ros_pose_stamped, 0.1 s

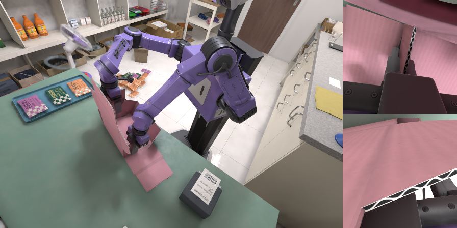R 523 -82 920, 0 -2 -100, 19 -98 2, 84. L 501 129 818, 26 8 -96, 30 -95 0, 7. Base. Camera 598 494 1502, -39 -54 -74, -88 46 14
right_pose: {position: {x: 0.5229, y: -0.0816, z: 0.9196}, orientation: {x: 0.995, y: 0.094, z: -0.002, w: 0.008}}
right_gripper: {position: 0.0841}
left_pose: {position: {x: 0.5009, y: 0.1293, z: 0.8180}, orientation: {x: -0.979, y: -0.152, z: -0.135, w: 0.020}}
left_gripper: {position: 0.0065}
base: {forward: 0.0000, left: 0.0000, turn_left: 0.000}

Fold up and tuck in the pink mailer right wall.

right_pose: {position: {x: 0.5133, y: -0.0764, z: 0.9193}, orientation: {x: 0.987, y: 0.133, z: -0.004, w: -0.093}}
right_gripper: {position: 0.0940}
left_pose: {position: {x: 0.5000, y: 0.1296, z: 0.8100}, orientation: {x: -0.978, y: -0.152, z: -0.138, w: 0.019}}
left_gripper: {position: 0.0000}
